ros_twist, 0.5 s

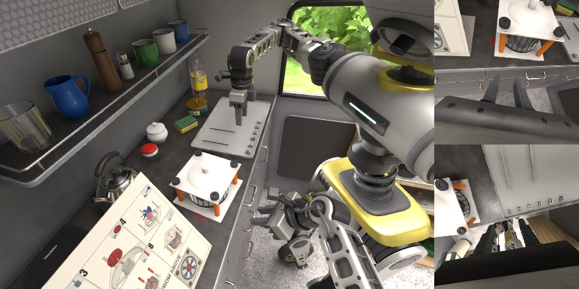R 263 -321 1038, 0 0 -100, -55 -84 0, 50. L 306 -2 930, 48 -52 -71, -73 -68 -1, 30. Base. Camera 441 306 1491, -10 -74 -66, -98 20 -8

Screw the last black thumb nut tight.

right_twist: {linear: {x: -0.022, y: -0.038, z: 0.003}, angular: {x: 0.00, y: 0.00, z: 0.00}}
right_gripper: {position: 0.050}
left_twist: {linear: {x: 0.000, y: 0.000, z: 0.000}, angular: {x: 0.00, y: 0.00, z: 0.00}}
left_gripper: {position: 0.030}
cmd_vel: {linear: {x: 0.000, y: 0.000}, angular: {z: 0.000}}
